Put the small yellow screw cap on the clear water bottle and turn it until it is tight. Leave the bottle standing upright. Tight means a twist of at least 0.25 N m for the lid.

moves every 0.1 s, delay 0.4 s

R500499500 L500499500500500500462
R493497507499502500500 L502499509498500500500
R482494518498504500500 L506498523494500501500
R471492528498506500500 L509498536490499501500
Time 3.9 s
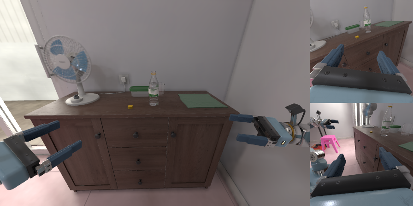C524 R573561332405507532530482594094e597553241 L434554314542508590583536458094e404580188

R465491535497508500500 L511498545487499501500
R462490538497509500500 L512498548486499501500
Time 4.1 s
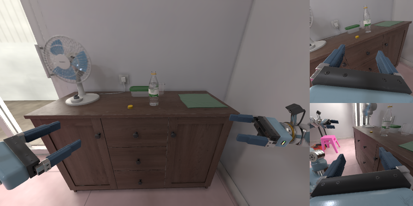C524 R573561333405507532530482594094e597553241 L435554314542508590583536458080e404580188

R460489539497510500500 L513498550486499501500
R461490539496510500500 L513498549486498501500e514464554
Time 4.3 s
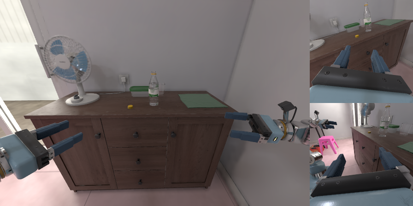C524 R567560339407508536535484592094e595552242 L437554322542516589583533455056e406571195

R461490539496510501500 L513499549486498501500e513469557
R461490539497510500500 L514500549487499501500
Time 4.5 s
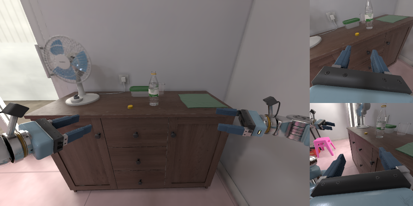C524 R561558345409508540539486591094e594551244 L439554330541523588583530453056e407566199

R461490539497510500500 L514501549487499501500
R461491540497510500500 L515502549486499501500
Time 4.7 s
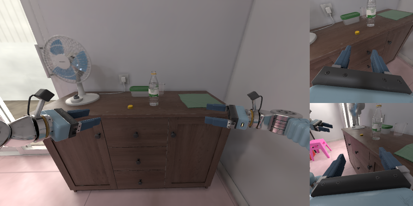C524 R552556353412510546545488589094e591549247 L441554340540532585583526451056e411556210

R462492539497510501500 L516504547486499501500
R461492539497510501500 L517506547487499501500
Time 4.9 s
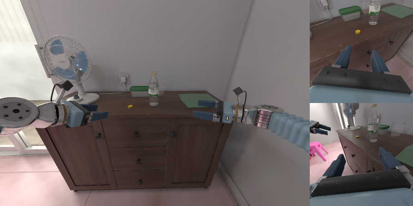C524 R544555361415511551551491586094e588547250 L444554351539542582584521449056e414550222

R461493539497510500500 L517507546487499501500
R463494539497510500500 L517507544487499501500
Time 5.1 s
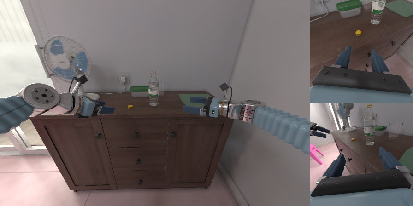C524 R536553369418513557556493582094e583545255 L447555361539550577584516448056e417545235

R465494537497509500500 L517508542488499501500
R470495531498508500500e466501524 L515507536490499501500
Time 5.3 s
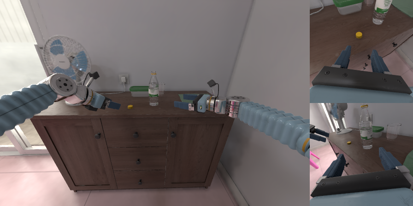C525 R528552378422514562562495579094e578544260 L451556371538559572584511447056e419543249

R475496525499506500500 L512506528492499501500
R484496516499504501500 L508503517495499501500
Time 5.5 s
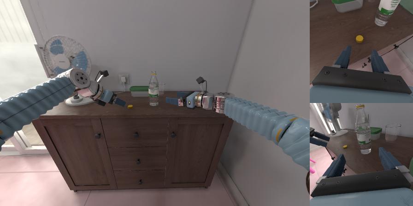C525 R520551386427516566567497574094e572543266 L454558381537566566584507446056e422544263

hold
L501498501
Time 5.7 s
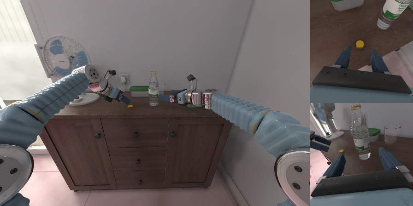C525 R512551395432518571572499570094e562542273 L458560391536573558584502446056e429548283

R501498499501501500500
hold
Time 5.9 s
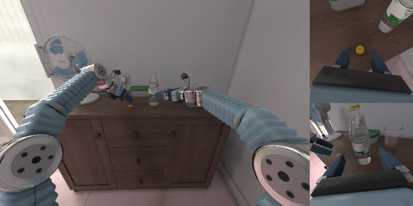C525 R509550398433518572573499568094e559543275 L460561394535575556585500447056e431550288

R500498499
hold
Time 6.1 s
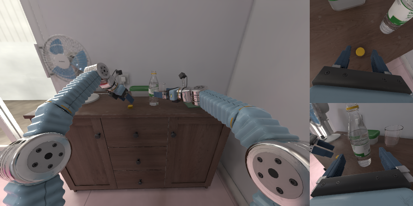C525 R508550399434518573574500567094e557543277 L460561395535576555585500447056e433552291

hold
R500498499
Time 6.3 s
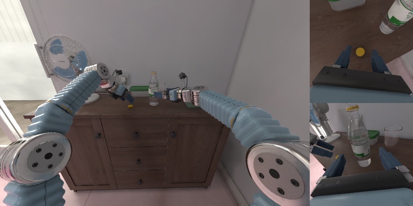C525 R508550399434518573575500567094e557543277 L460562396535576555585500447056e433552291

R500497498 L500497498
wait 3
R492499508 L502505501
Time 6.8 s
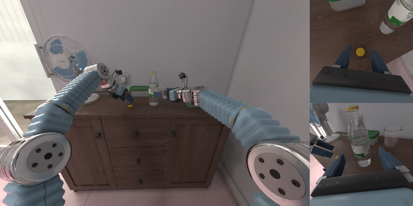C525 R508550399434518573575500567094e557543276 L460562396535576555585500447056e433552291

R484501517 L503511504
R477503525 L503514506
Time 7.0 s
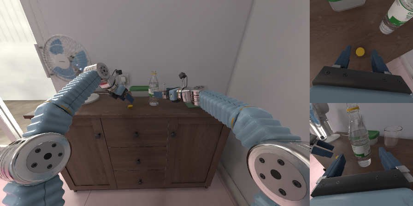C525 R508549399434518573575500567094e557543276 L460561395535576555585500447056e433552291

R476503526 L504514506
R477502524 L504513505
